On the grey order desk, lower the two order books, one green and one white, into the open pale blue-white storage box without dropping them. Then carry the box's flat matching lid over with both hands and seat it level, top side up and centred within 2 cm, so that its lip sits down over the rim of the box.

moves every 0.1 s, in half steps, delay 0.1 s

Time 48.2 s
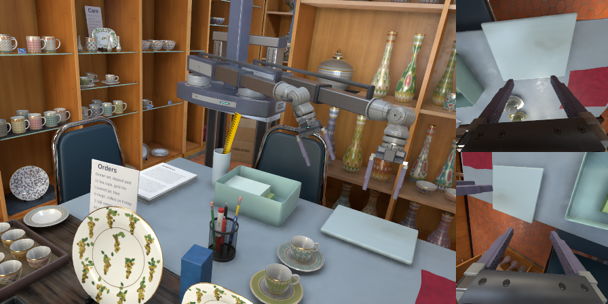C520 R592608539542587475421548537080e553553576 L628614495487597480584500446080e624553529

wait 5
R498500501 L498498501
R498510501e502514499 L498508501e502514499
R498524501e502528499 L498522501e502528499
R498538501e503538497 L498538501e502538499
R498552501e507546495 L500550500e500546496
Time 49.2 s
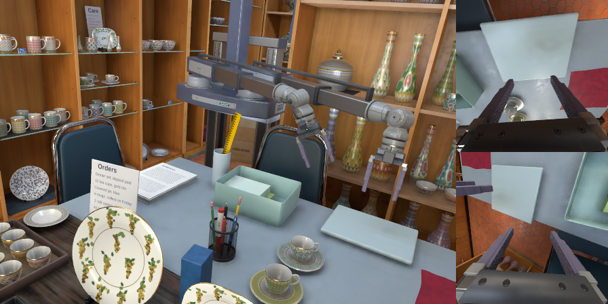C520 R592611539542587475421548538080e553556576 L628617495487597480584500446080e623556529

R498558501e510548494 L500556500e500548494
R500556500e509546494 L498556501498500501500e500546496
R498552501e504546499 L499552503e500546500
R499550503e502546499 L499552503e503546501
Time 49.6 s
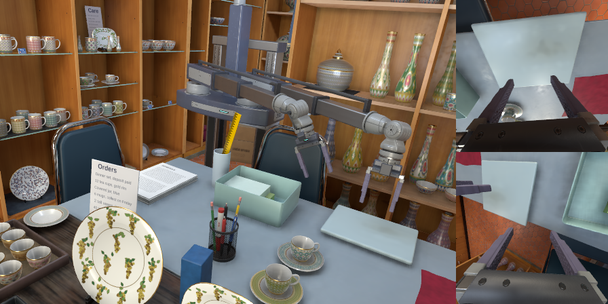C520 R592621539540588476420547538080e554566576 L628627495487597481584500446080e623566529

R499550503e502546499 L499552503e502546499
R498550501e504546499 L498552501e501546497
R498552501e503546497 L498552501e501546497
R498548501e502546499 L500550500e501546497
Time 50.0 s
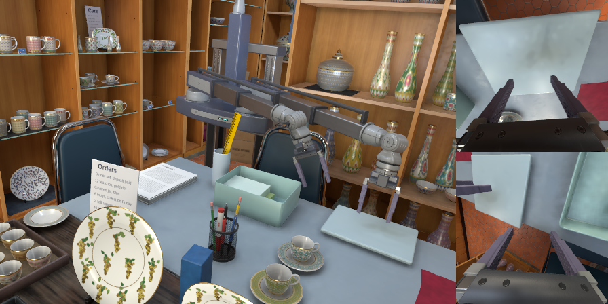C520 R592631539540588476420547538080e554576576 L628637495487597480584500446080e623576529

R498540501e496546501 L498542501e505546502
R498526501e496534501 L498528501e505534502
hold
hold
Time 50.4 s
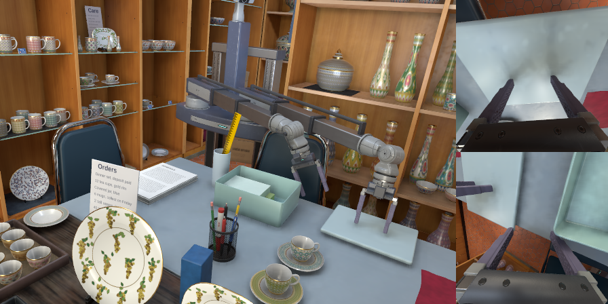C520 R592640539542587475421548538080e553585576 L628646495487597480584500446080e623585530

hold
hold
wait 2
R498498501 L500498500
R498502501 L500500500
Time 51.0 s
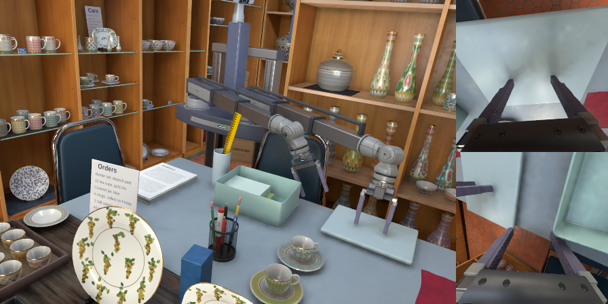C520 R592640539542587475421549538080e553585576 L628646495487597480584500446080e623585530

R500504500 L499502503
R500504500 L499502503
R499504503 L498504501
R498496501e502498499 L498494501e502498499
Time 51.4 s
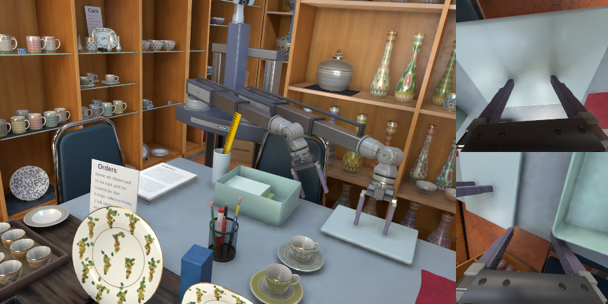C520 R592641539542587475421548538080e553586576 L628647495487597479584500446080e624586530

hold
hold
hold
hold
hold
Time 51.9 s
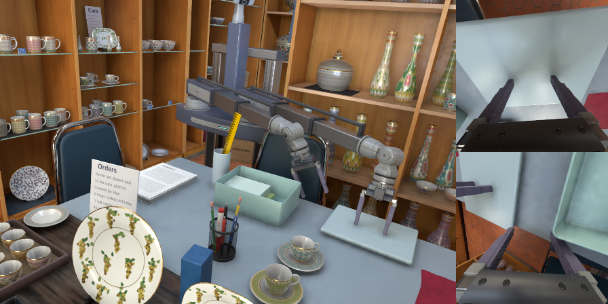C520 R592641539542587475421548538080e553586576 L628647495487597479584500446080e623586530

L498496501
R500498500
hold
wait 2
L496496506
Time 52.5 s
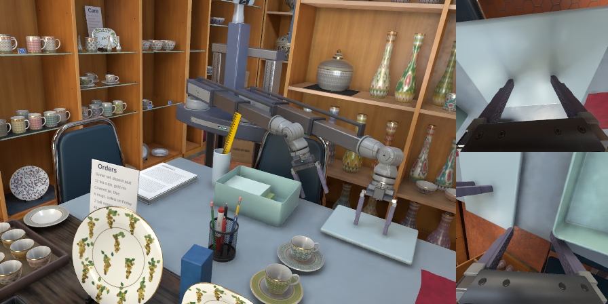C520 R592641539542587475421548538080e553586576 L628647495487597479584500446080e623586530

L490496513
L485496521
L481496527
L480496530
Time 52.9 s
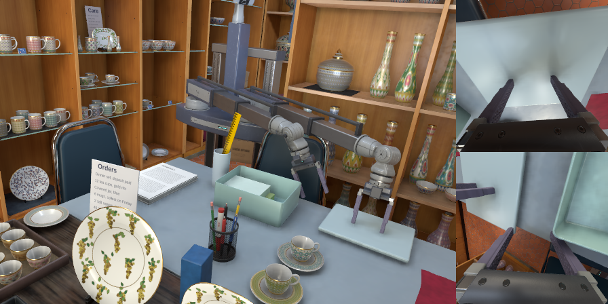C520 R592641539542587475421548538080e553586576 L626647498487597479584500446080e622586532

L478496530
L478496530
L480496530
L480496530
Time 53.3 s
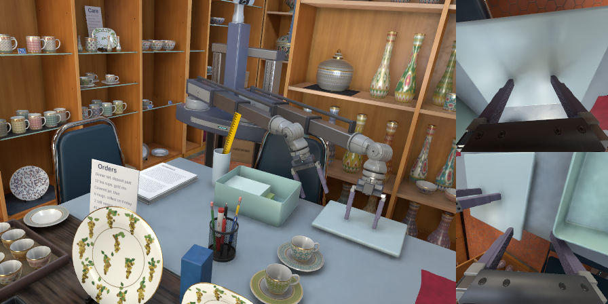C520 R592641539542587475421548538080e553586576 L622647504487597479584500446080e618586538

L480496530
L478496530
L478496530
L478496530
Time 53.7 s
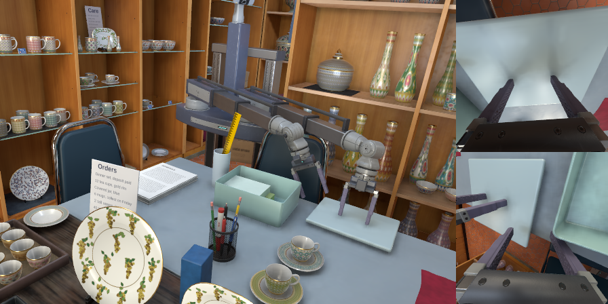C520 R592641539542587475421548538080e553586576 L618647510487597479584500446080e614586544

L480496530
L480496530
L480496530
L482496525
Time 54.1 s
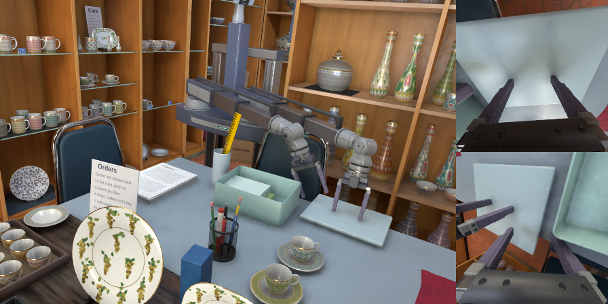C520 R592641539542587475421548538080e553586576 L614647516487597479584500446080e611586550

L488496518
L492492507493502505500
L498488501489502509500
L511484491486502514500
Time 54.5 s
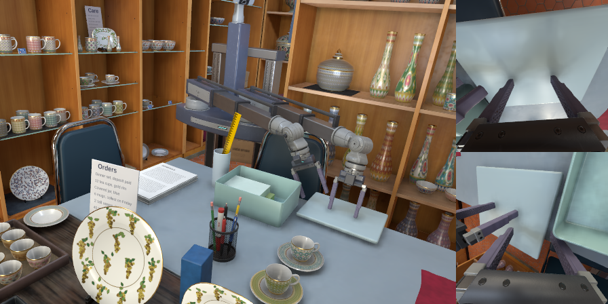C520 R592641539542587475421548538080e553586576 L612647518485596477584500445080e609586554

L524482484488502518500
L540482475494504522500
L552482468498504522500
L559482464502506521500
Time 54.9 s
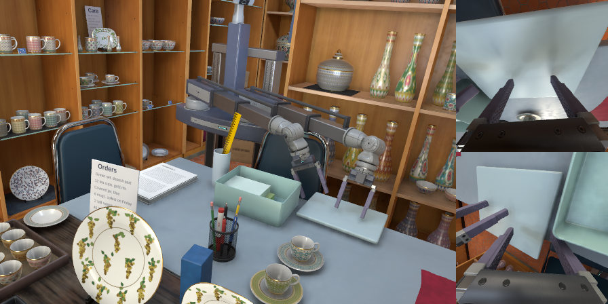C520 R592641539542587475421548538080e553586576 L618644515472592472582508444080e619586555

L560486467507506517500
L563492468510506509500
L563498470512504502500
L549502478509504496500
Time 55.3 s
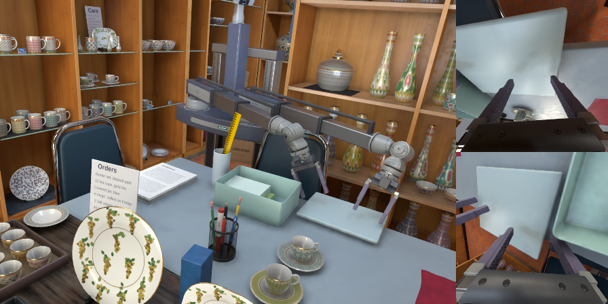C520 R592641539542587475421548538080e553586576 L631643507462590477579519441080e638586543

L533504487508504493500
L517502493505502491500
hold
hold
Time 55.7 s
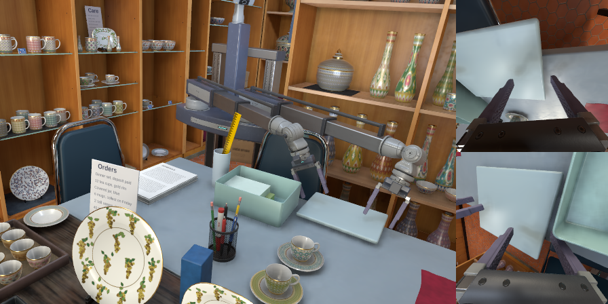C520 R592641539542587475421548538080e553586576 L638645504465592482578518441080e644586536

hold
R500498500 L498498501
R500506500e502512499 L498506501e502512499
R499514503e502518499 L498512501e502518499
R499512503e502518499 L498512501e504518499
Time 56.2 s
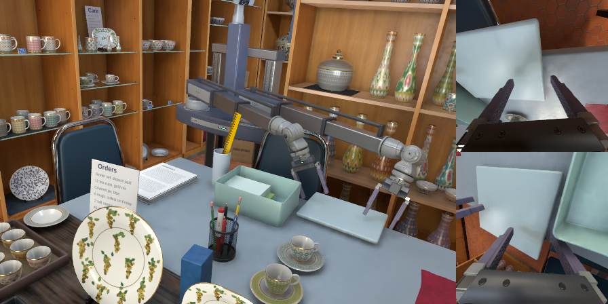C520 R592642538542587475421549538080e553587576 L638645505466592482578518441080e644587536

R498504501 L498502501
hold
hold
R503496497500498500500 L491494506
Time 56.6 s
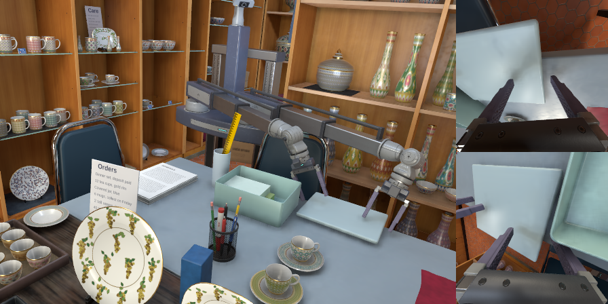C520 R592644539542587475421548538080e553589576 L638648504465592482578518441080e644589536

R508496493 L483494511500498500500
R511496491 L479494513
R512496493 L483494511
R509496494 L489494509
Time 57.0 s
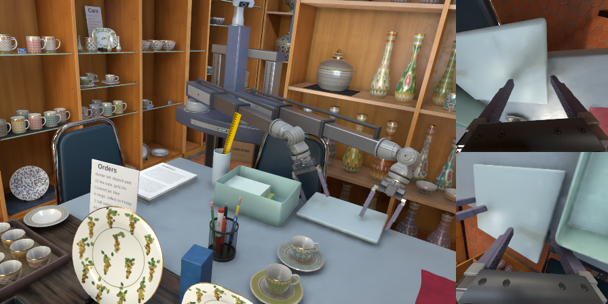C520 R593644537542587475421548537080e554589575 L635647506465592482579518441080e642589538

R507496495 L490494506
L490494506
hold
hold
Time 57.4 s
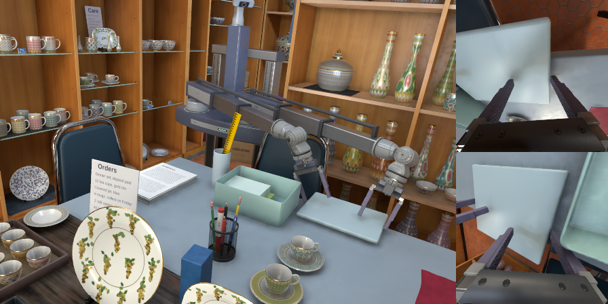C520 R594645537541588476420547538080e556589574 L635647507467592481580517442080e640589539

R507492497
hold
R507488497 L489490504
R507478497e502486499 L489480504e501486497
R507462497e502472499 L491466504e501472497
R507448497e500460500 L490450506e504460499
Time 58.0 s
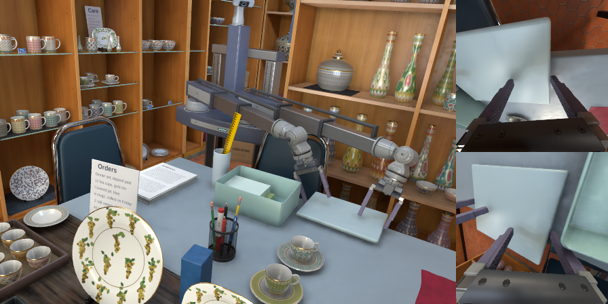C520 R594644537540588476420547538080e556588574 L634647507467592481580517442080e640588539

R507436497e496454501 L490438506e506454500
R507430497e495452504 L490430506e509452501
R507430497e497452503 L489432504e506452500
R507434497e498454501 L489434504e504454499
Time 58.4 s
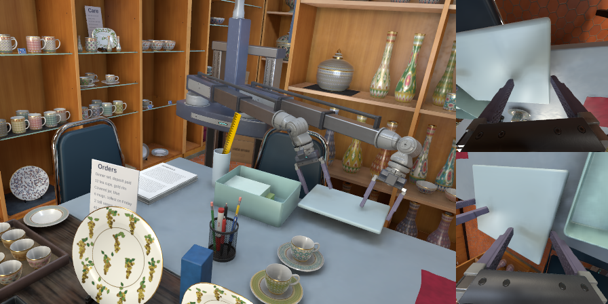C520 R594634537541588476421548538080e555579574 L635637507466592480579517442080e641579540

R507434497e500454500 L489436504e503454497
R507434497e502454499 L489436504e501454497
R507434497e502454499 L490436506e503454497
R507436497e502454499 L489436504e503454497
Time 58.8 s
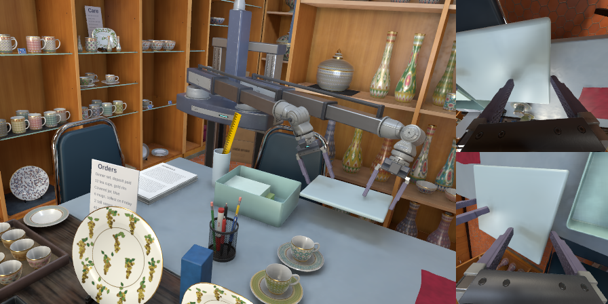C520 R594624537542587475421549537080e555569574 L635627507465592480579517442080e641569540

R507438497e504454499 L489440504e501454497
R507448497e509454494 L489448504e495454493
R507462497e510466494 L490462506e496466495
hold
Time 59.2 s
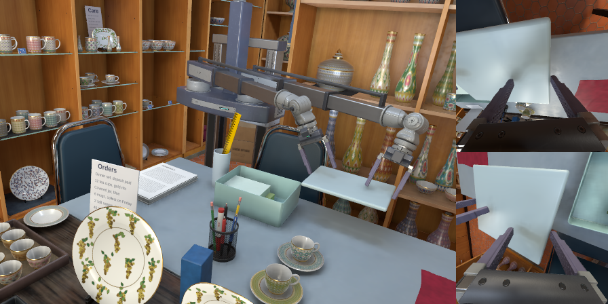C520 R594614537541588476421548538080e555559574 L634617507466592481580517442080e640559539

R507492497 L491494504
hold
hold
hold
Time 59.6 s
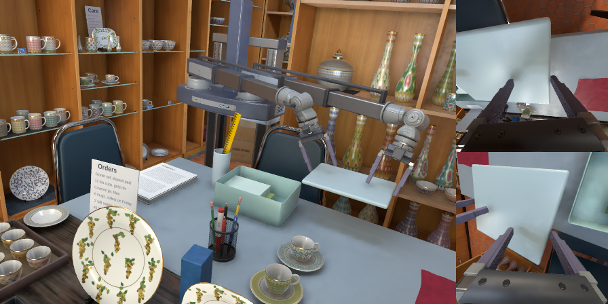C520 R594613537541588476420547538080e556557574 L634616507467592481580517442080e640557539

R495490493 L479492502
R482490488498498494500 L467492498
R465490484501498493500 L450492494
R453490480 L438492490
R438492475503498492500 L423492486501500504500
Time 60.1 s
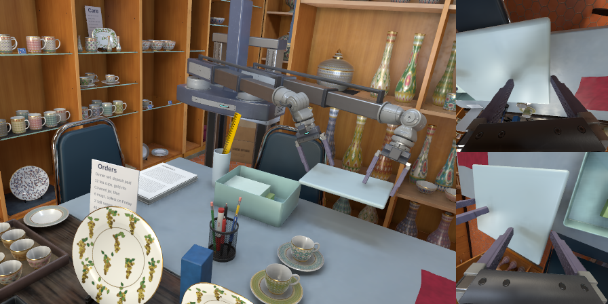C520 R591613536541588476420547538080e551557572 L631616506467592481580517442080e636557538

R427490473505498491500 L412492484
R420490474505496491500 L406492486
R418490477506496493500 L403492489503500501500
R416492484506498493500 L402492496
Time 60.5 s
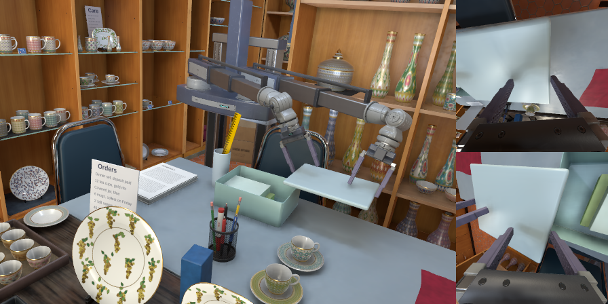C520 R574613531545588481422548539080e536557566 L615616502466592481580517443080e623557536

R416492490506498493500 L402494503501500504500
R415492498506496493500 L400494510501500504500
R415492504509496494500 L401492516
R417492514509498494500 L403492526501500504500
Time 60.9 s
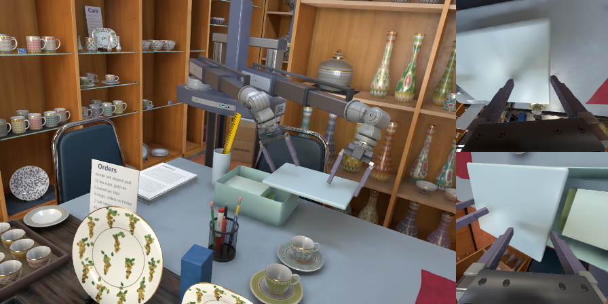C520 R556613529547588487422547541080e519558562 L598616501467592481581517444080e607558536

R418492522509498494500 L401492533501500504500
R421492529507496495500 L404494541501500504500
R423492533507496495500 L406494546501500502500
R428492540507496497500 L411494553
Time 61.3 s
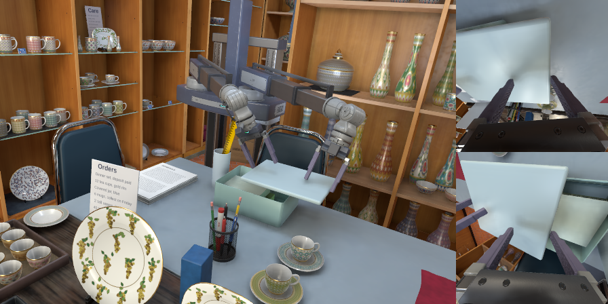C520 R538613534548588494422545543080e502557562 L580616506467592480582517445080e591557542

R428494542507496497500 L413494557501500504500
R440494539506496498500 L423494550
R451494535503498497500 L435494543
R467492526503498497500 L450494535
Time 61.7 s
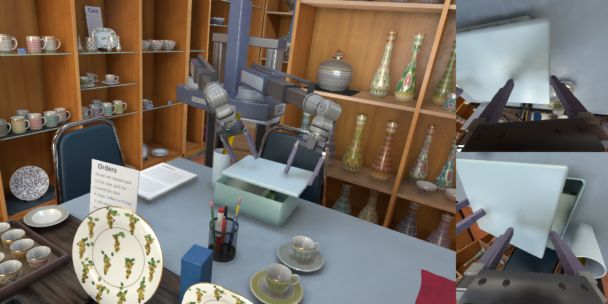C520 R523613542548588501421543544080e489557567 L565616516468592479582516446080e577557553

R477492518 L460494529
R490494508501498497500 L474494517
hold
L490494506
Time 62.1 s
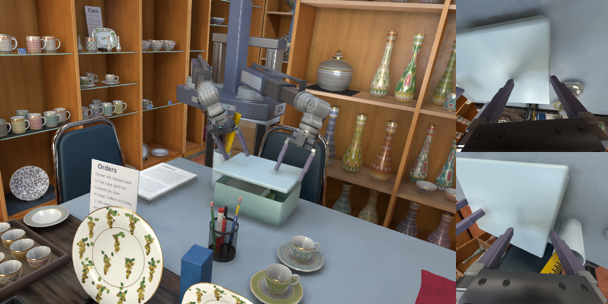C520 R516613547548588503421541545080e483557570 L559616520468592479582517446080e572557558

L490494506
hold
R508498499 L490498506
R508510499e503516501 L490512506e497516499
R508528499e503534501 L490530506e497534499
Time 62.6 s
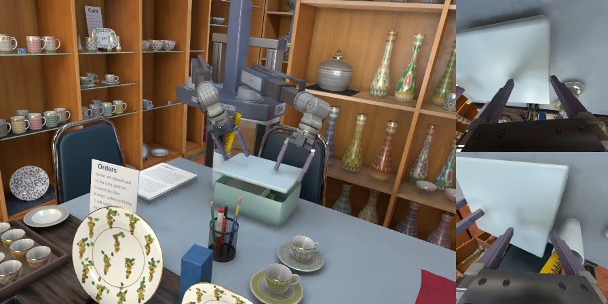C520 R516613547547588504420541545080e483558570 L559616520468592479582517446080e572558558

R507538497e501546502 L490540506e497546499
R507536497e501544502 L490538506e499544498
R507524497e501532502 L490526506e499532498
hold
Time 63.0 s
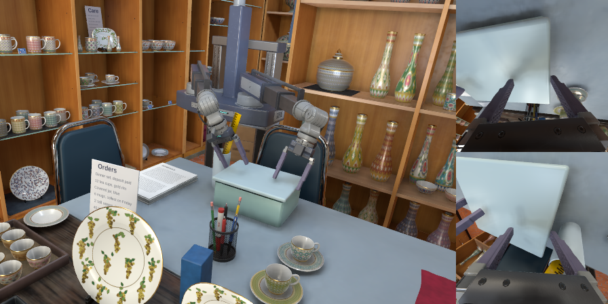C520 R516622547547588504420541545080e483565570 L559624520468592479582517446080e571565558

hold
R507492497
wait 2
R503494501 L494496502
R495494504 L502496499
